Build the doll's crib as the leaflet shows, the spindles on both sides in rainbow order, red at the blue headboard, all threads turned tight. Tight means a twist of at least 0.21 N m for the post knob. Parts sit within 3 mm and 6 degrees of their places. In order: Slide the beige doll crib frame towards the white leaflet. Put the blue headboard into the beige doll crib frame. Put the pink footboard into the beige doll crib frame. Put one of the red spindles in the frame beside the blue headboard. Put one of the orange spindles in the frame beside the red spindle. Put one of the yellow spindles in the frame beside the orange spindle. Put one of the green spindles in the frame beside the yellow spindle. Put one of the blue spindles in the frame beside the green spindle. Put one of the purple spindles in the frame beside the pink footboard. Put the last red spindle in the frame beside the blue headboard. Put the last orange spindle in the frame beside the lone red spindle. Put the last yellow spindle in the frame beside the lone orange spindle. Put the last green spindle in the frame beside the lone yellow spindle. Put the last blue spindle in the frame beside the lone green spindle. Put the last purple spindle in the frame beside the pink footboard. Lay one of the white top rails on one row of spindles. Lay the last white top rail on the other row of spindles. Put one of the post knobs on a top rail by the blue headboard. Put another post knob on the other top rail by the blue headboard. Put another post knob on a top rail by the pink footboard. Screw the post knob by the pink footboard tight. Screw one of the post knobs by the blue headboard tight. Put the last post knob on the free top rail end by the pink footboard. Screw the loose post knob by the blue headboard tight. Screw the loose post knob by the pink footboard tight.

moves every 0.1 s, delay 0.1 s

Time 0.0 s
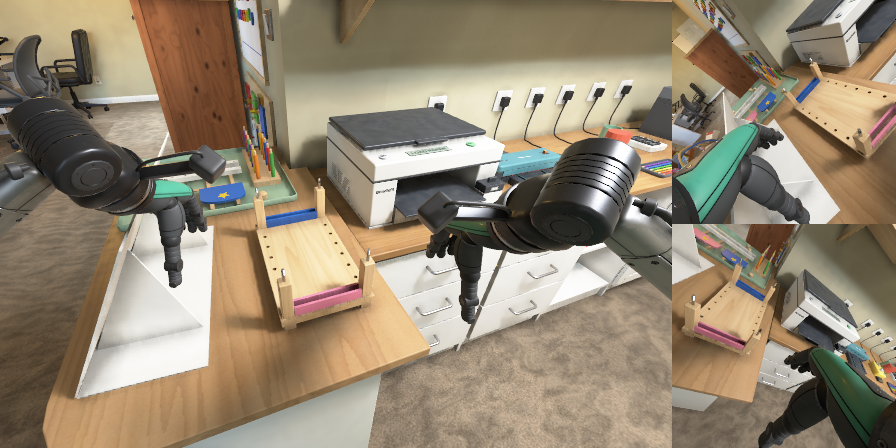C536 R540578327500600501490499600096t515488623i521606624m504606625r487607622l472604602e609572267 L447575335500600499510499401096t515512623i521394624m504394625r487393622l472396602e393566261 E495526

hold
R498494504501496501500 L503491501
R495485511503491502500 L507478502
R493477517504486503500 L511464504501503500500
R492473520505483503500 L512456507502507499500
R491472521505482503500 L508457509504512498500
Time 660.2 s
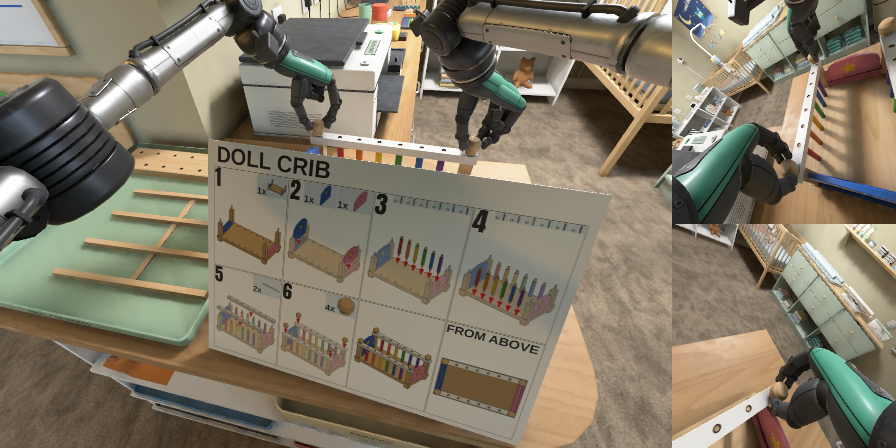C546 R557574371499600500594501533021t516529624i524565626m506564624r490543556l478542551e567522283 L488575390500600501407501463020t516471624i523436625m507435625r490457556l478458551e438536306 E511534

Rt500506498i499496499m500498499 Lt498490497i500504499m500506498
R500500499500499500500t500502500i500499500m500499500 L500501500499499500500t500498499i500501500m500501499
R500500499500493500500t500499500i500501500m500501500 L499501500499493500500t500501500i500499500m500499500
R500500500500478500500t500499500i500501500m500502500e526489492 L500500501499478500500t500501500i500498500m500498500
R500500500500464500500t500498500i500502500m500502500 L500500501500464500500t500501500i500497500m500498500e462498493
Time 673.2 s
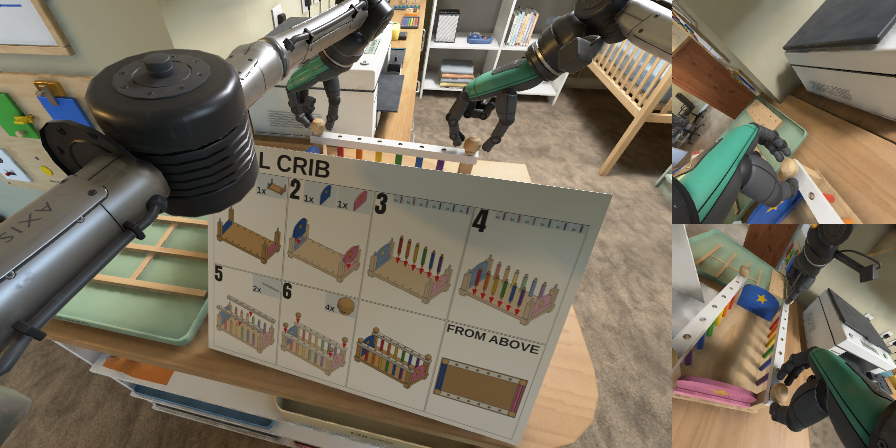C546 R557574371500600499416500554028t515525624i524569625m506567625r490540566l478539560e585532278 L489575391501600500586499449027t515474624i523432625m506433625r490459566l479461559e470530302 E511534

Rt500505500m500495500 L500499500t500495500i500504500m500504500
R500499500500502500500t499500500m500499500 L500499500500502500500t500499499i500499500m500501499
Rt500505499m500498499l501500499 Lt500495498i500501499m500503498r500500499l500499499
R500500500500503500500t501512497i499496499m500495498r500500497l501500497 L500500500500503500500t501491498i500504499m500505498r500500497l500500497
R500500499500511500500t501517495i499494498m500492497e515496492 L501499501500511500500t501489497m500506498l501500497e473494507
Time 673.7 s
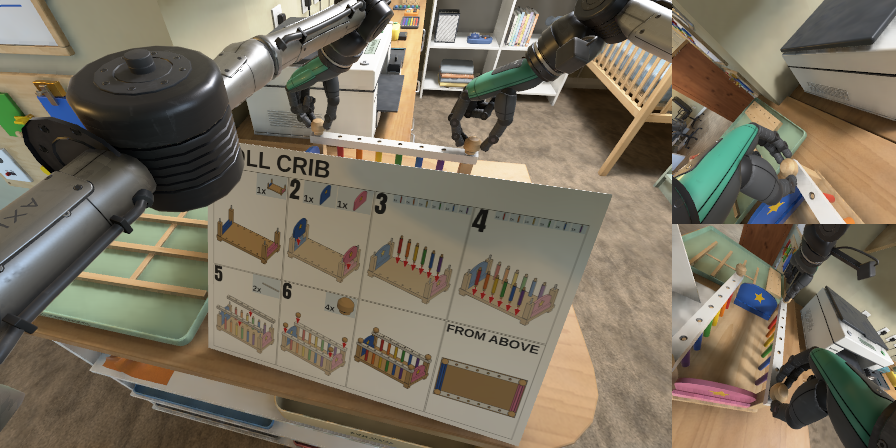C546 R557574371500600499418500558022t515528624i524565625m506565625r490540564l479539558e586532278 L489575391500600500584500445022t515470624i524434625m506434625r490459564l479461557e467530303 E511534

R499500499500519500500r500500497l501500497 L500499501500519500500t501490498r500500497l501500497
R499499500500524500500t502516495i499494499m500492497r500500497l501500497 L500499500500524500500t501489497i499504499m500508498r500500497
R499499500500526500500 L500499500500526500500t501487496i499505498m500508497r500500497l500500498
R500499500500533499500r500500497l500500498 L500499500500533500500t501486496i499506499m500509497r500500497l500500498
R500500500500541499500l500500498e510476489 L500499500500541500500r500500497l500499498e449497498
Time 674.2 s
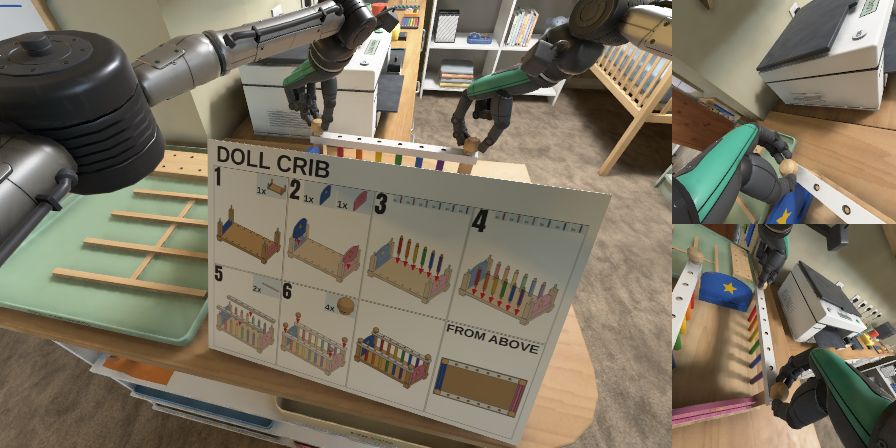C546 R557574371500600499454501589021t515529624i523565625m507564625r490540560l479539554e596528272 L489575391500600499549500413020t515470624i524435625m506434625r490460560l479461554e445527306 E511534

R499500500500547499500t502515496m499492497r500501497l500501498 L499499500501547499500i499505499l500499498
R499500500500549500500 L499499500501549499500m500508497r500499498l500499498
R500500500500551500500t502514496i499495498l500501499 L499500500500550500500
R500500500499552499500i499495499r499501499l500501499e472481513 L499500501500552500500t500488497i499504499m500507498r499499498l500499499e476509495
R500500500499553499500t502513497m500493498r499501499 L499500501501552500500m500506498
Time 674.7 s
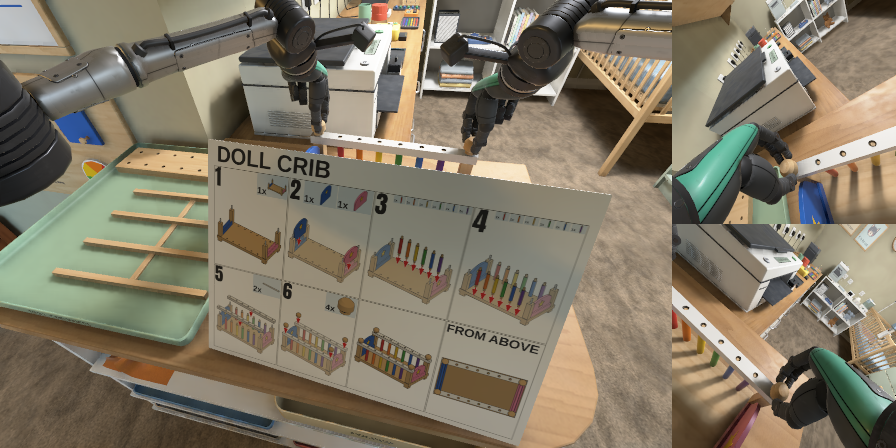C546 R557574371499600500529501596021t515529624i523565625m506564625r490541557l479540552e592517273 L489575391500600499474499403020t516470624i523436625m506435625r490459557l479459551e426530304 E511534

R500500500499552498500l500501499 L499500501501551500500i500503499r499499499l500499499
R500500500499550498500 L499501501501548500500t500489497r500498499
R500500500499546499500t502512497i500496499r500501499e451507520 L499501501500545500500t499490497m500505498
R500500500499542499500t501510497i500497499m500495498 L499501500500541500500i499503499
R500500499499529499500t501509498i500498499r500501499 L500502499500528500500
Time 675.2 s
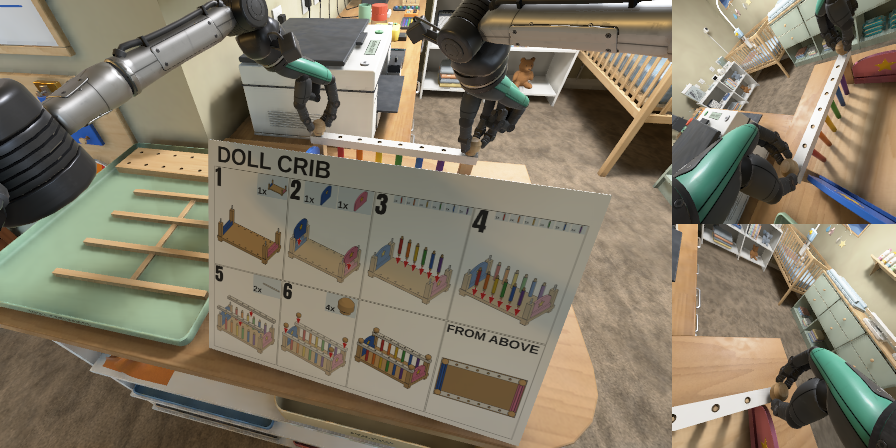C546 R557575371500600500592500539022t515528624i524564625m506564625r490542556l478541551e570518282 L488575391500600500409500458021t517471624i524435625m506435625r490457556l478458550e434535306 E511534

Rt501509498m500496498 L500502499500513499500t498489497i499504499m500506498
Rt502509498 Lt498487497i499505499
Rt502510497m500495498 Lt498486496m500507497
Rt502511497i499496499m500494498 Lt499487496
Rt501507499i499498500m500497499 Lt500492498i500503499m500505498
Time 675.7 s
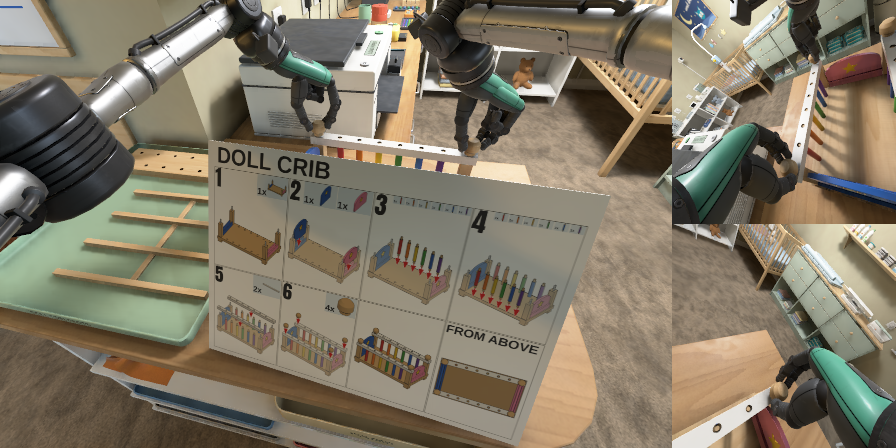C546 R557575371500600500594500534021t516529624i524565625m507564625r490543556l478541551e565520283 L488575391501600500407501463020t515470624i523435625m506434625r490457556l478458550e438535306 E511534

Rt500501500i500499500m500499500 Lt500499500i500501500m500501500
R500500500500493500500t499499500i500501500m500501500 L500501501500493501500t500501500i500499500m500499500
R500500500500478501500t500498500i500501500m500502500 L500500501499478500500t500502500i500498500m500499500
R500500500500464501500t500498500i500502500m500502500e542485485 L500500501500464499500t500502500i500497500m500498500
R501499500501456501500t500497500i500503500m500503500 L501499500500456499500t500502500i500497500m500497500e466491492
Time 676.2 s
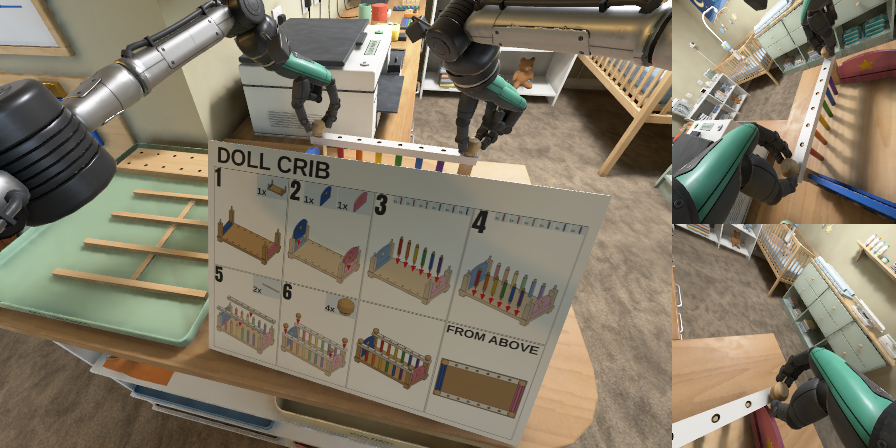C546 R557575371500600499582500557026t515526624i524567625m507567625r490543556l478541551e574517280 L488575391500600500420500440026t516473624i524432625m506433625r490457556l478458550e429535305 E511534

R500499499500452501500t500497500m500503500 L502498499500452499500t500502500m500497500
R501498499500449501500m500503500r500498502l500499502 L503497499500450499500t500502500m500497500r500501501l500501501
R501500500500447502500i500501500r500498506l500498505 L503500499500448499500t500502500r500501502
R501500500501448502500i500501500r500500505l500499504e532514484 L502500501500448499500t500502500i500499500r500502506l501502505e521487504
R500500500501449502500r500500503 L501499501499450499500r500501504l501501504
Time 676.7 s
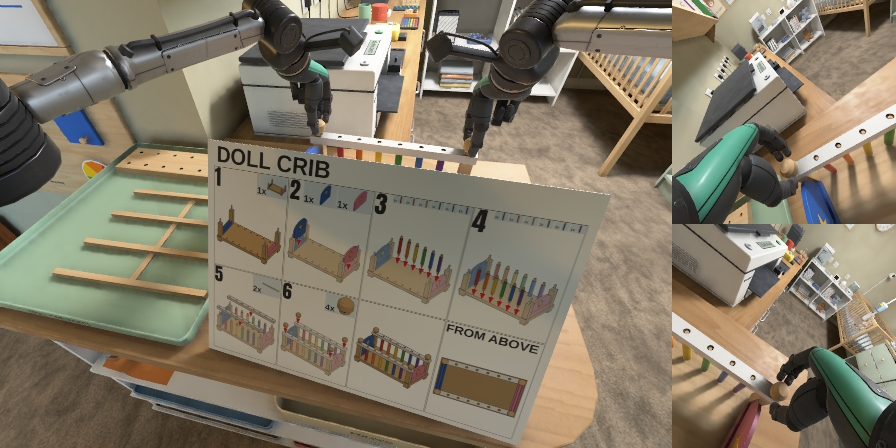C546 R557575371500600498509501600032t515523624i524570625m507570625r490541561l478540555e594519271 L489576391501600500494500400031t515476624i524430625m506429625r490458559l478460553e428528304 E511534

R500499500501450501500r500500502l501500502 L500499501499451499500r500503504l501501506
R500499501501451501500r500500502 L500500500499451500500t500501500r500502503e550495505
R500499501501456502500r500500502l500500502 L501500500499455501500r500501503l500500503
R500500500501467502500r500500502l500500502 L501499499499466501500l500500502
R500500500500477501500r500500502 L501500498499476500500r500499502
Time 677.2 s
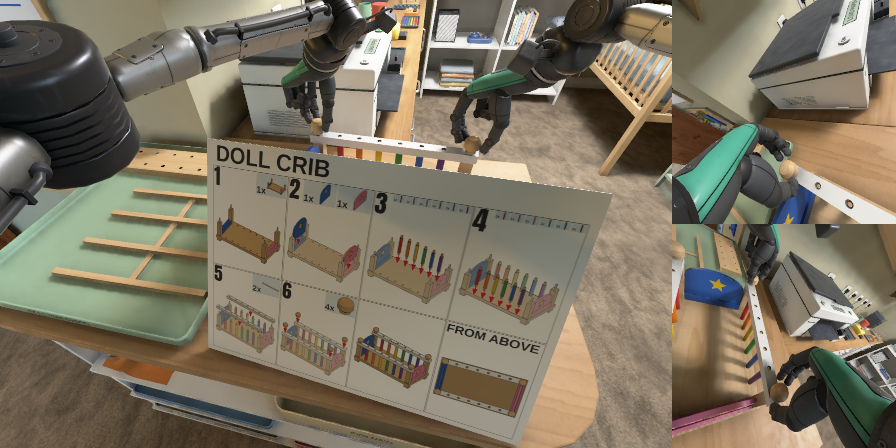C546 R557574371500600500438500578033t515523624i524570625m507570625r490541564l478540558e595529273 L488575391501600500565500424033t515477624i524430625m506429626r490461564l479461559e449526306 E511534

R499499500500482501500 L500500498500482500500
R499499499500483501500r500499501l501500501 L499500499500483500500
R500500499500483500500r500499501 L499500500499483500500
R501500500500484500500 L501500499499484500500
R500500500500490500500 L501500497500490501500
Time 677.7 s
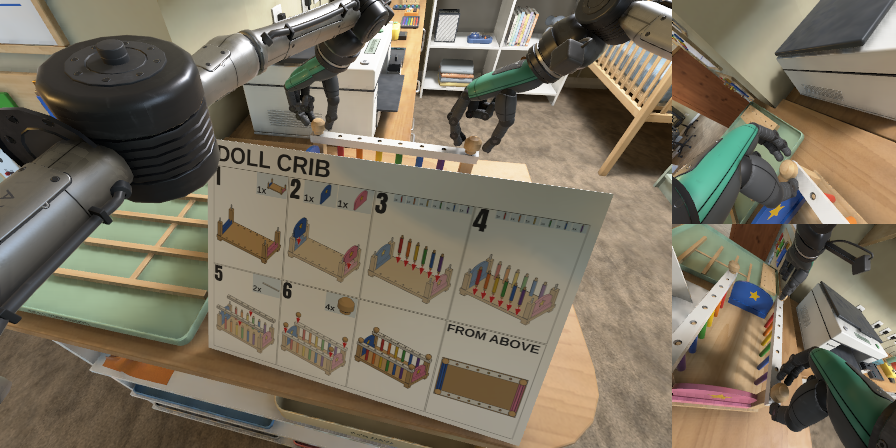C546 R557574371500600500417500556033t515523624i524570625m507570625r490540566l479540559e587532277 L489575392501600500585499447033t515477624i524430625m506429626r490460566l479461560e469529302 E511534

hold
hold
R499499500
L500500500
hold
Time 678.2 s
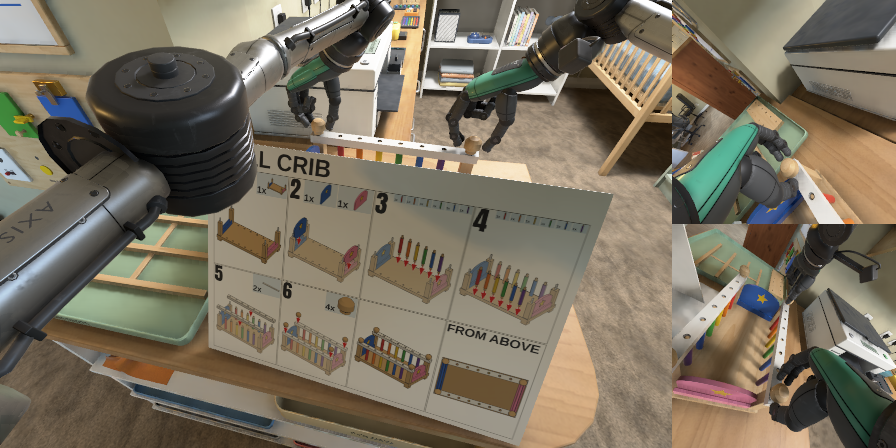C546 R557574371500600500416500554033t515523624i524570625m507570625r490540566l479540559e585532278 L489575391500600500586500449033t515477624i524430625m506429626r490460566l479461560e471530302 E511534

hold
Rt500501500m500499500 Lm500501500
R500499500500501500500t500505500i500496500m500495500 Lt500496500i500504500m500505500
L500499500500501500500m500505500
R500500499500502500500t500505500i500496500m500495500 L500499500500502500500t500496500i500504500m500505499
Rt500502499i500501500m500499499 L500499500500502500500t500497500i500503500
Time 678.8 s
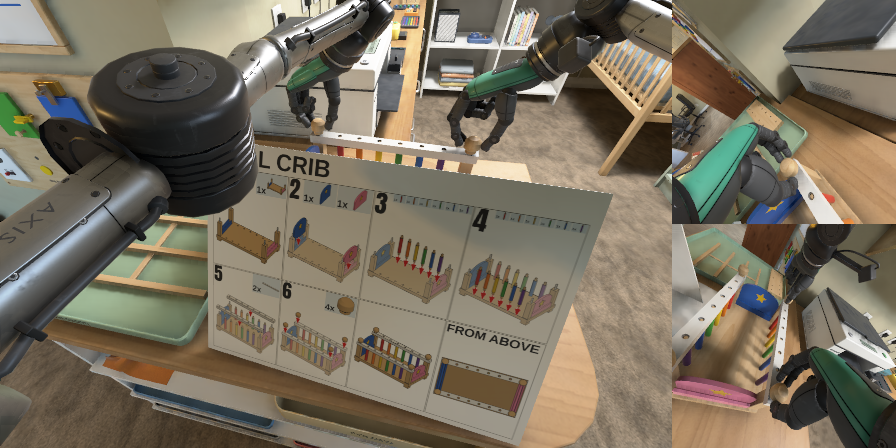C546 R557574371500600499416500554025t515526625i524567625m507566625r490540566l479540559e586532278 L489575391500600500586500449026t515474624i524433625m506433626r490460566l479461560e470530302 E511534

R500500500500502500500t500508498i499498500m500497499r500500499l500500499 L500500500500502499500t500499500i499500500
R500500500500503500500t501514496i499495498m499494497r500500497l500500497 L501500500500503499500t500494499i499502500m500504499r500500498l500500498
R500499500500511500500t501516495i499494498m499493497 L501499500500511500500t501490497i499504499m500506498r500500497l501500497
R499499500500519500500t501514497r500500497l501500497 L501499500500519500500r500500497
R499499500500524500500t501510498i500497500m500495499r500500497 L500499500500524500500t501489497i500507498m500508497r500500497l501499497
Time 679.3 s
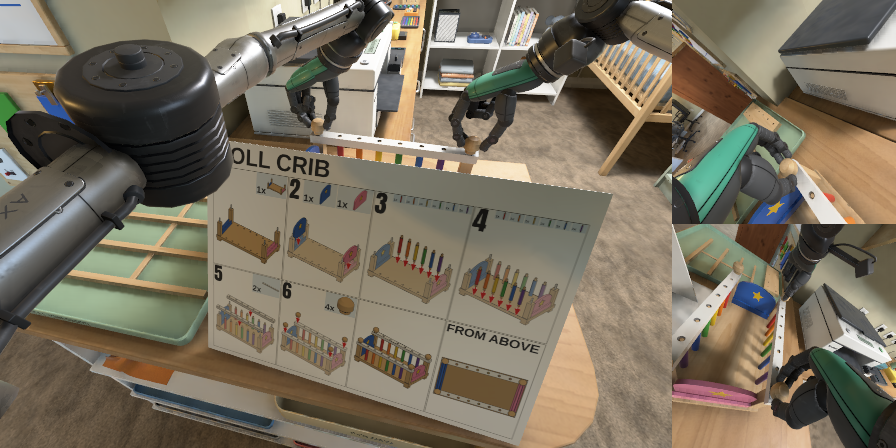C546 R557574371500600499423500563021t515529624i523565624m506565624r490540563l479540557e591532275 L489575391500600500580500440022t516471624i523434625m506434625r490460563l479461557e458528305 E511534

R499499500500525500500l500501498 L500499500500526500500t501487497i500507498m500509497r500500497e458492503
R500500500500532499500t502511497r500500497l500500498 L500499500500533500500r500500497l500500498
R500500500500541499500t502512497i499496499l500500498 L500499500500541500500t501486496r500500497l500500498
R500500500500547499500t502514497i499495499m500493498r500501497l500501498 L500499500500546500500t501490497i499503499m500507498l500500498
R500500500500550500500l500501498e493475501 L500499500500549500500t500491497m500506498r500499498l500499498e457504494
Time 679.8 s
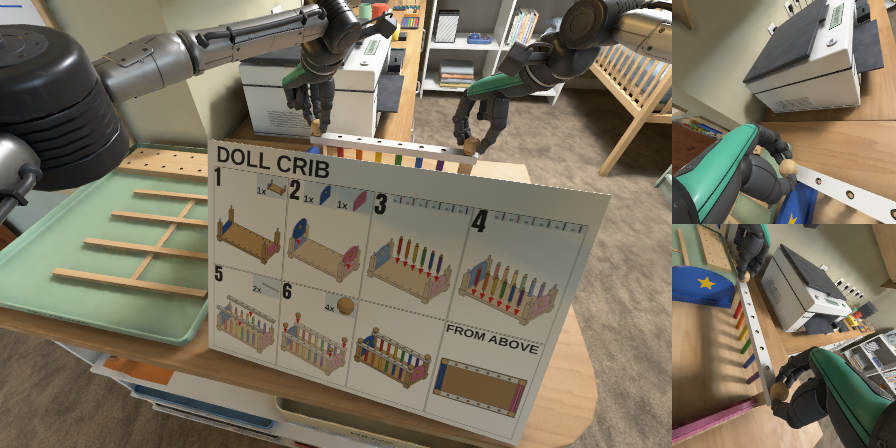C546 R557575371500600499477501597021t515529624i524565625m506565625r490540558l479540553e598525270 L489576391500600499526500403021t516471624i524436625m506435625r490460558l479460553e436527306 E511534

R500500500500551500500t502513497 L499500500501550500500t500492498l500499498
R500500500500552499500t502511497i499496499m500494498r499501499l500501499 L499500500501551500500t500491498
R500500501499553499500t502508498i499497499m500495499e464488518 L499500500500551500500t501488497i499504499m500507498r499499499l500499499
R500500501499553499500t501507498m500496499r500502499 L499500501500550500500t501486496i499505499m500508497
R500500500499550499500t501506499i500498500m500497499r500501500 L499500500500548500500r500499499
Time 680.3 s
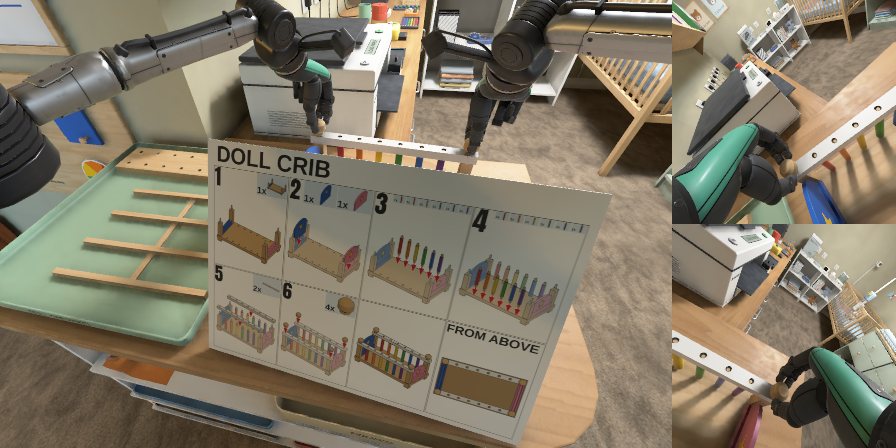C546 R557574371499600500561501580022t515528625i523565625m506564626r490542557l478542551e585518277 L489576391500600499442499418021t517472624i523436625m506436625r490459557l478458551e425532304 E511534

R500500500499546499500i500499500r500500501l501499501 L499501500500545500500t499486496m500507497r500498499
R500500499499542499500r500500502l501499502 L499502500500541500500t498487497m500506498
R500500499499529499500t502506499m500498499r500500502 L500502499500528500500t498488497
Rt502505499i500500499r500500502l500499502 L500502499500513501500
R500500499499503500500t502504499r500499502 Lt497489497i500504499m500505498
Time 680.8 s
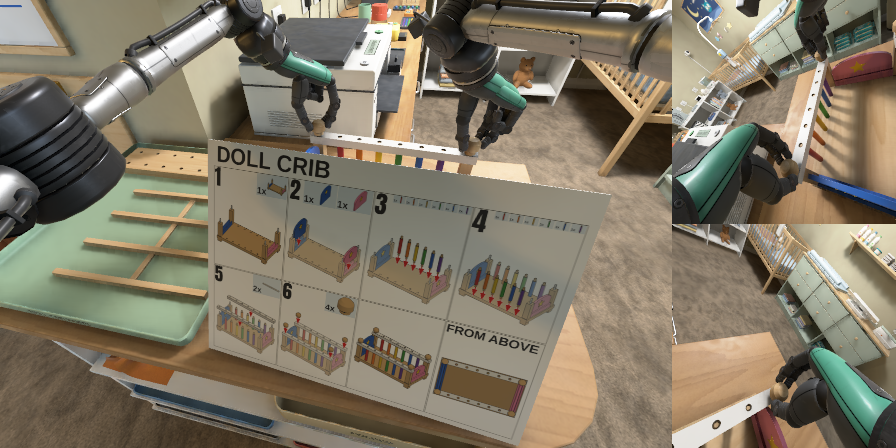C546 R557574371500600500594500534023t515528625i524565625m506565626r490542559l479541553e567522283 L489575391501600500407501463021t517471624i523436625m506436625r490457556l478458551e439535306 E511534

Ri500499500r500499502l500499502 Lt497490497
Rt502506498m500497499 Li500503499
Rt501504499m500498499l501500500 Lt499494499i499502500m500503499
R500500500500499500500t500501500i500500499m500499500r500500499l500500499 Lt500499500i499500500m500501500
R500500500500493500500t499499500i500501499m500501500 L500501500500493500500t500501500i500499500m500499500
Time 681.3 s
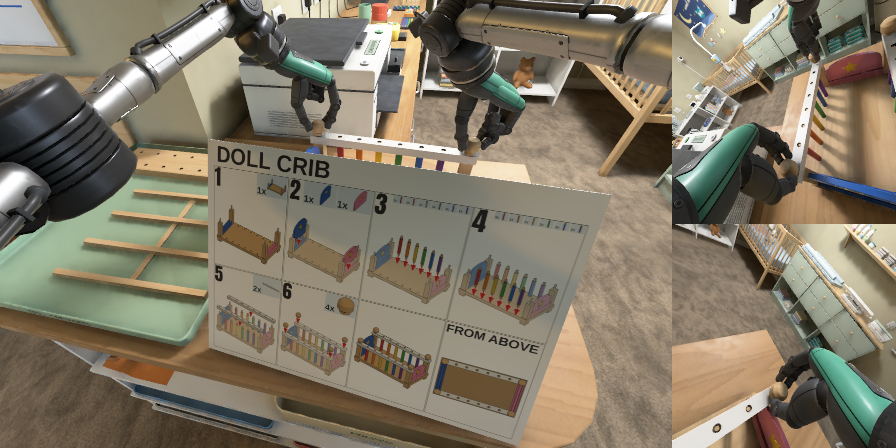C546 R557574371500600500594500534023t516527624i524566625m506565625r490541561l479540555e566522283 L488575391501600500407501463022t516472624i524435625m506435625r490457556l478458551e439535306 E511534

R500500500500478500500t500498500i500502499m500502500e527489492 L500500500500478500500t500501500i500499500m500499500e469499496
R500500500500465501500t500498500i500502500m500503500 L500500500500464500500t500501500i500498500m500498500
R501499499500457501500t500497500i500503500m500503500 L501498499500457499500t501502500i500497500m500497500
R501499499500453501500t500496500m500504500r500500501e544495481 L502498499500454498500t501503500i500496500m500496500
R501499500501450501500t500497500i500501501r500500502l500500502 L502498500500452498500t500502500i500497500m500496500r500501502l500501501
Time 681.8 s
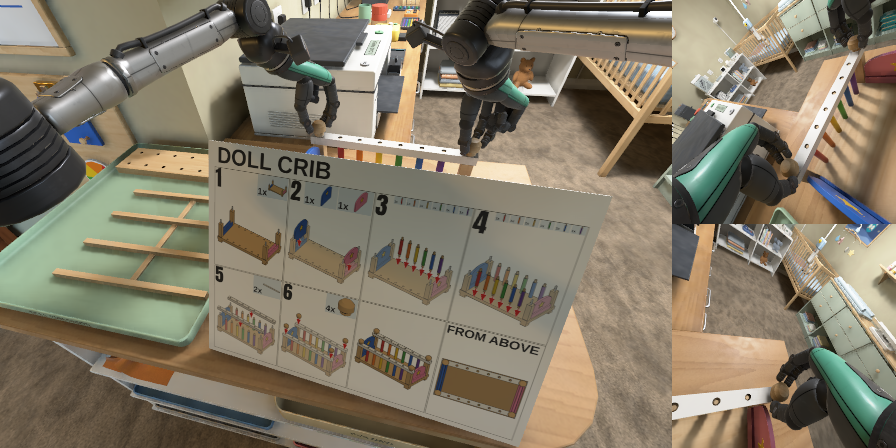C546 R557575371500600499560501580031t515523625i524569624m506569625r490541560l478540554e584518277 L488576391500600500443500418029t517475624i524431625m506432625r490457556l478458551e425532304 E511534

R500500500501448502500t500499500i500501501r500501503l501499503 L501499500499449499500t499502500r500502504l501502503e508483501
R500500500500448502500r500501503 L501499501499448499500r500503505l500501503
R500499500500449502500r500500502l501499502e521517489 L502499501500449500500r500501506l500501505
R501499500501451502500r500500502l500500502 L501500501500451500500m501500500
R500499500501451502500 L501499500499451500500t499500500r500499503l501501504
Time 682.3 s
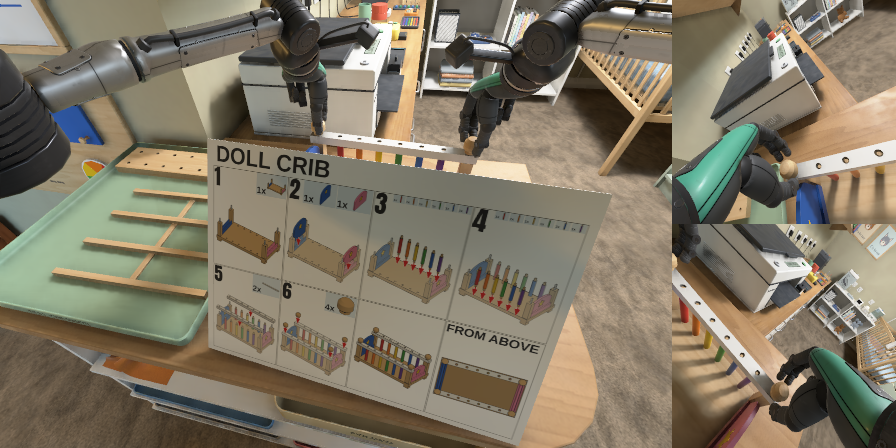C546 R557575371500600499477501597033t515522625i524570625m506571625r490541564l479538558e597525271 L489576392501600500526500403033t516477624i524430625m506429626r490459563l478460557e435526305 E511534

R500500500501455501500r500499501 L500500499499455500500r500500502
R500499501501468502500r500499501l500500501 L501500499499468500500e542499500
R500500500501480501500 L500500499499480500500r500501501l500500501
R499499499500487501500 L499499499499486500500
R499499499500488500500r500500501 L500499498499488500500r500500501
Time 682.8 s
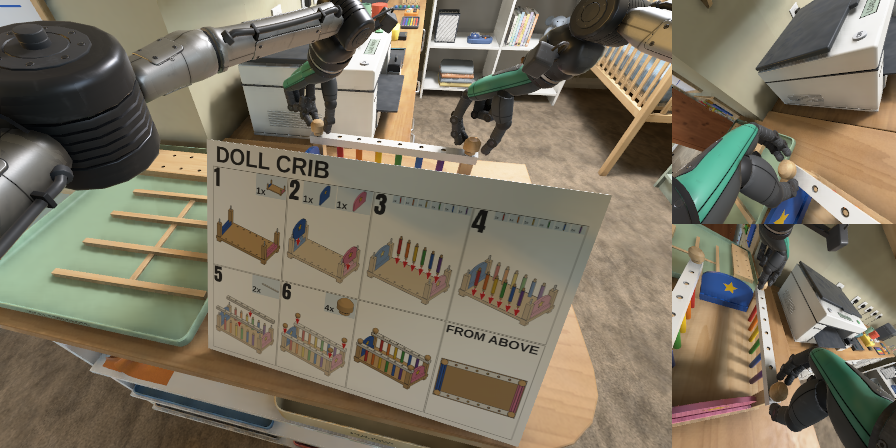C546 R557575371500600500432500573033t515522625i524570625m506571625r490541566l478539559e593532274 L489576392501600500570499429033t515477624i524430625m507429626r490460566l479461559e453526306 E511534

R500499500500489500500 L500500499500489501500
R500500500500489500500 L500500500500489501500
R500500500500489500500 L500500500500488500500
R500500500500488500500 L501500500500488500500
R500499500500489500500 L500500498500489500500e550511484
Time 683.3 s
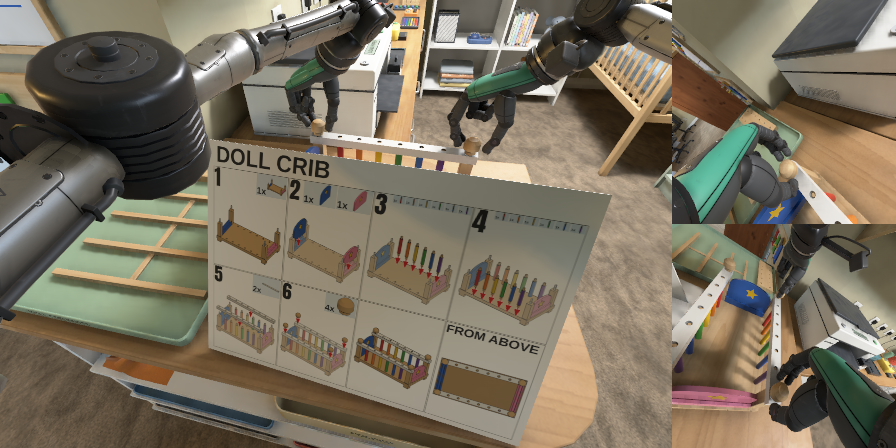C546 R557575371500600500419500558033t515522625i524570625m506571625r490541566l478539560e588533277 L489576392501600500583499445033t515477624i524430625m507429626r490460566l479461560e467529303 E511534

Le537508486
R500499499500498500500
hold
hold
Rt500501500i500499500m500499500 Lm500501500
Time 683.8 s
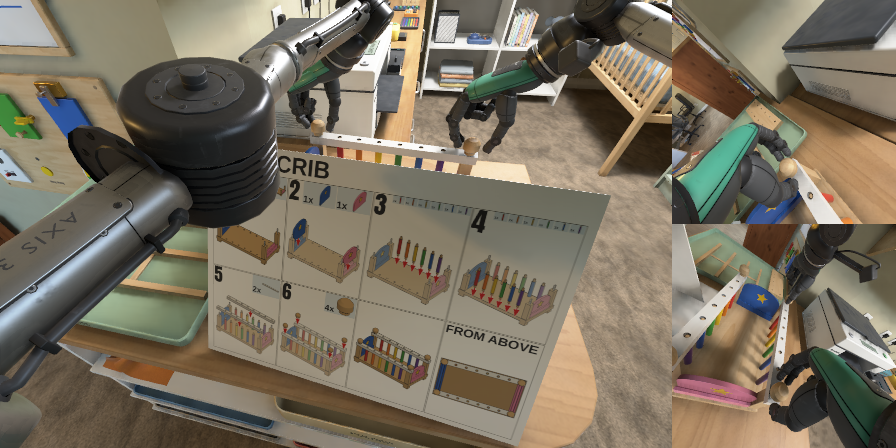C546 R557575371500600500416500554033t515522625i524570625m506571625r490541566l478539560e585533278 L489576392501600500586499449033t515477624i524430625m507429626r490460566l479461560e476531300 E511534

Rt500506500i500495500m500495500 Lt500495500i500504500m500506500e493499503
R500500500500501500500m500495500 L500499500500501500500e485497507
R500499500500502500500t500505500i500496500m500495500 L500499500500502500500t500495500i500505500m500505500e482496507
R499499500500502500500t500504499m500498499r500500499 Lt500499500i500500499m500502499e485496505
R500499499500502500500t500509498i499496499m500496499r500500497l501501498 L500499499500502500500t501494498i500501499m499504498r500500498l500500499
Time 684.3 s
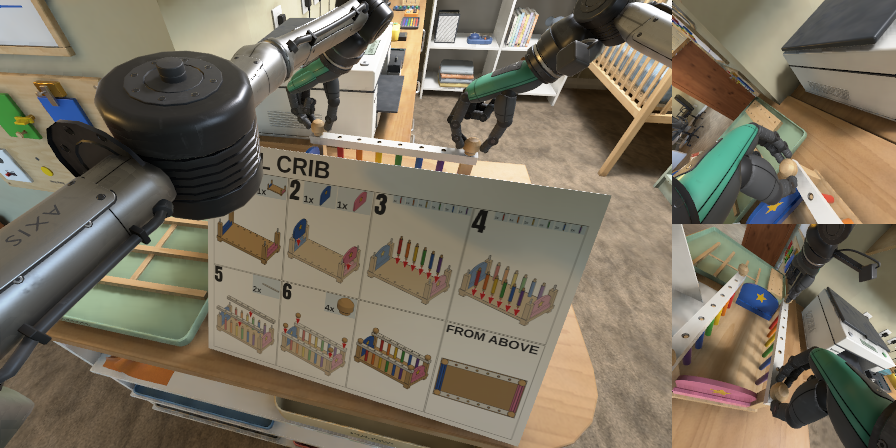C546 R558575371500600499417500555024t515527625i524566626m506566626r490541566l478539560e586533278 L489576392500600500585500448024t515472624i524434625m507433626r490460566l479461560e471530302 E511534

R500500499500503500500t501510497m500497498e506497497 L501500500500503500500t501489497i499504499m499506497r500500497l501500497
R500499500500510500500i499496499m500497499r500500497l501500497 L500498501500510500500t501488497i499506499m500508497r500500497
R500499500500517500500r500500497l501500497 L500499500500517500500t501488497i499506499m500509497r500500497l501499497
R500500500500522500500t501509498 L500499500500522500500t501487496i499506499m500510497r500500497
R500500500500523500500m500496499r500500497l500500498 L500499500500523500500t500486496m500509497r500500497l500500498
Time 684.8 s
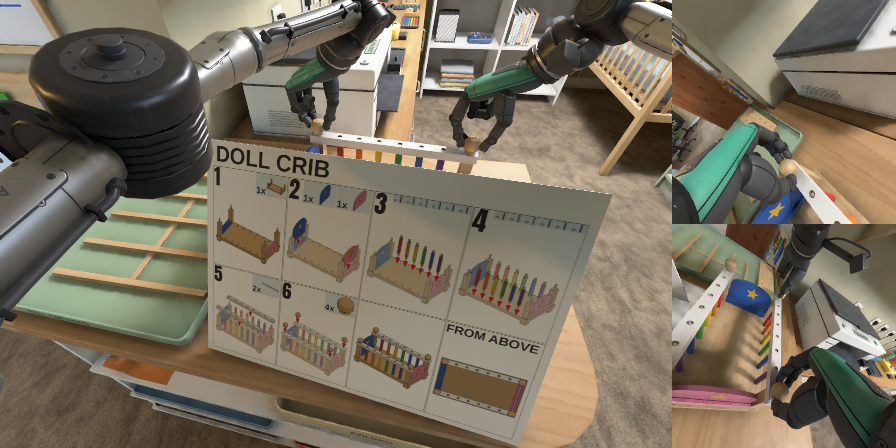C546 R557575371500600499430500571022t515528624i524565625m507565625r491540561l480539555e593532274 L489576391500600500573500431020t516471624i523436625m506435625r490460562l479460556e456526305 E511534

R500500500500528500500t501511497i499495498m500495498l500500498 L500499500500528499500r500500497l500500498
R500500500500537499500r499500497l500500498e512481490 L500499500500536499500t500487496m500508497l500500498
R500500500500544499500i499495499l500501498 L500499500500544500500t500492498i500502499m500505498r500499497l500499498
R500499500500548499500t502513497i499493499m499494499r500501498 L499499500501548500500t500491498l500499498
R500500500500550500500t502516496i499492498m499493498l500501499e486477506 L499499500501550500500t500490497m500506498
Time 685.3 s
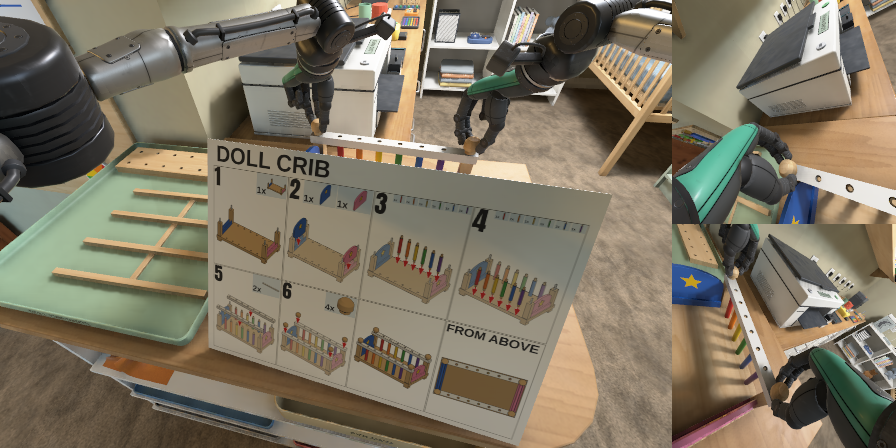C546 R557575371500600500478500598021t515528624i523565625m507565625r490540558l479540553e597523270 L489576391500600499525499403021t516471624i523436625m506435625r490459558l479460553e433526305 E511534

R500500500500552500500t502515496r500501499l500501499 L499499500500551500500t499489497i500503499r499499499l500499499
R500500500500553500500t502513497i499493498m500494498r499501499 L498499500500552500500t499487496i500504499m500507497l500499499
R501500500499553499500t502511497i499495498m500495498l500501499e459490520 L498500501501551500500i499505499r500499499
R500500500499551499500t501509498i499496499m500496499r500501499 L498500501501549500500r500499499
R500500500499547499500t501508498m500497499r500501499 L498500501500545500500i499504499m500507498
